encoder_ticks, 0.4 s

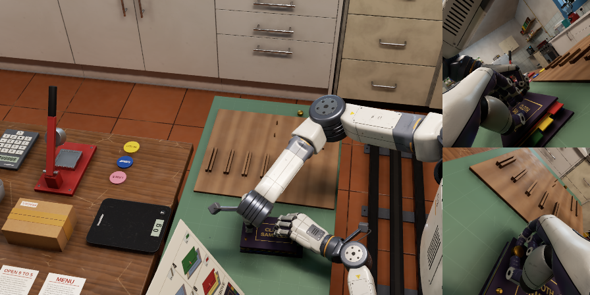R joints 73 29 -95 90 53 -107 144, 549 -205 24, 1 0 -100, 15 -99 0, 6, tips 17 32 106, 18 61 108, 7 45 63, -10 42 56, -22 41 51. L joints 17 4 -72 101 -52 -53 68, 443 -181 49, 63 -31 -71, -64 31 -70, 15, tips 15 -33 123, 21 -62 126, 4 -62 125, -12 -63 122, -28 -65 109. Torso joints 689. Base. Camera 378 761 1304, 17 -69 -71, -98 -20 -4
2875,2379,964,3071,2649,832,3687,6,17,32,106,18,61,108,7,45,63,-10,42,56,-22,41,51,2242,2094,1224,3199,1458,1441,2822,15,15,-33,123,21,-62,126,4,-62,125,-12,-63,122,-28,-65,109,689,0,0,2048

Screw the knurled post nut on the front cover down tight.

2885,2390,952,3090,2636,852,3643,14,17,26,107,18,66,108,7,44,63,-10,42,56,-21,41,52,2242,2095,1224,3184,1457,1445,2827,41,9,-6,126,21,-63,126,4,-62,125,-12,-64,122,-27,-65,109,688,0,0,2048
